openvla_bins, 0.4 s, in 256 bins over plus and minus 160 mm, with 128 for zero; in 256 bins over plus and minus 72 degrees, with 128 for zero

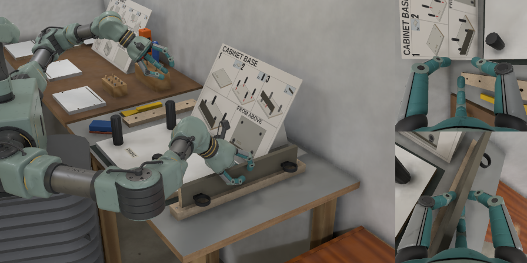R 125 111 1471, 62 43 65, 53 39 -76, 24, tips 0 -19 147, 18 10 147, -17 10 147. L -112 -213 1810, 77 62 17, -46 72 -52, 45, tips 0 31 147, 26 -16 146, -27 -15 146. Base. Camera 858, -3 -88 -47

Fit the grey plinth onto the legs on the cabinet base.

128 130 129 128 128 128 0 128 139 121 116 121 119 141 120 117 128 128 128 128 128 128 81 128 128 128 128 128 128 128 128 128 128 128 128
